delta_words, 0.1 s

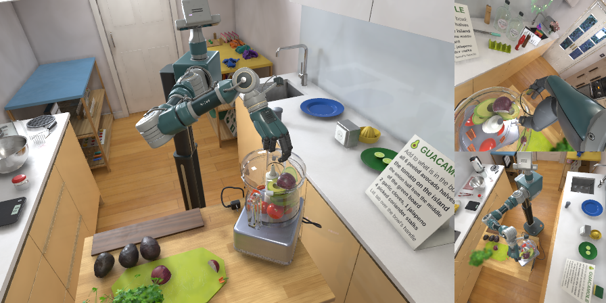R 108 495 706, 4 100 2, 53 -1 -84, 48, tips 15 14 125, 24 78 126, 6 76 125, -10 43 56, -22 42 51. Base. Camera 886, -4 56 83, 100 7 0

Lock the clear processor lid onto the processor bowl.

R down 6 tipaway 0 close 15t502535491i498480496m501486496r500500500l500500500 B500500500
